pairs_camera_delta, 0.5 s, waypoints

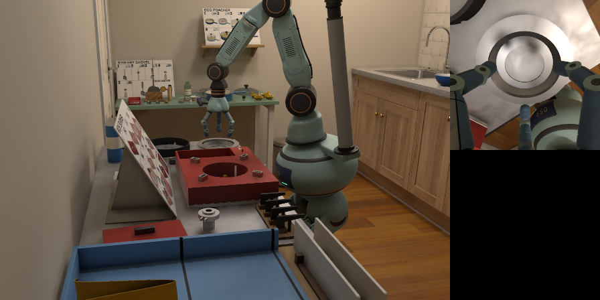R -28 -75 1842, 0 96 29, 88 -14 46, 88, tips 0 -52 147, 45 26 146, -45 26 146. Base. Camera 535, 0 -96 -29

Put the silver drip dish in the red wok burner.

position x=-2 y=+19 z=+5 rotation rx=+0.0 ry=-0.1 rz=+0.0 grip=+1 thumb thumb_x=+0 thumb_y=+0 thumb_z=-1 index index_x=+0 index_y=+0 index_z=+0 middle middle_x=+0 middle_y=+0 middle_z=+0 | base forward=+0 left=+0 turn_left=+0.0
